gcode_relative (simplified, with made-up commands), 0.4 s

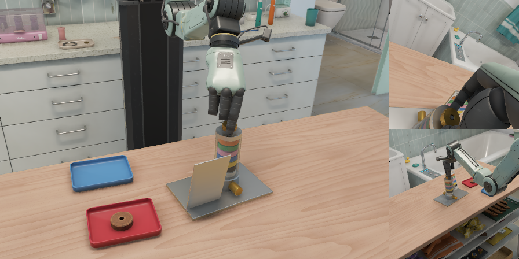R 763 11 1026, 0 1 -100, 95 -32 0, 15, tips 19 32 149, 20 78 150, 8 54 75, -13 52 67. Camera 1489 -292 1438, -84 26 -48, 28 96 3

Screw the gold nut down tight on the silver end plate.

G91 G1 X-0.8 Y-0.5 Z0.8 A-0.1 B0.3 C-32.0 S0.5
